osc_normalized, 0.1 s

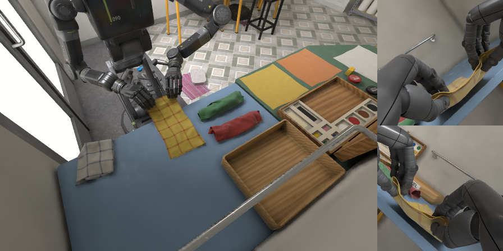R 434 -76 56, 65 36 -68, 59 33 74, 0, tips 16 40 123, 21 54 125, 4 54 124, -13 49 121, -27 50 110. L 434 19 56, 62 -40 -68, -57 36 -74, 0, tips 16 -40 123, 21 -55 125, 4 -56 125, -13 -51 121, -28 -52 110. Base. Camera 992 -210 663, -50 29 -82, 52 85 -2

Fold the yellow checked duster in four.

[-0.011, -0.003, 0.044, -0.009, 0.018, 0.006, 1.00, 0.000, 0.000, 0.000, 0.000, 0.000, 0.000, 0.000, 0.000, 0.000, 0.000, 0.000, 0.000, 0.000, 0.000, 0.000, -0.007, 0.001, 0.044, 0.015, 0.014, -0.005, 0.99, 0.000, 0.000, 0.000, 0.000, 0.000, 0.000, 0.000, 0.000, 0.000, 0.000, 0.000, 0.000, 0.000, 0.000, 0.000, 0.000, 0.000, 0.000]
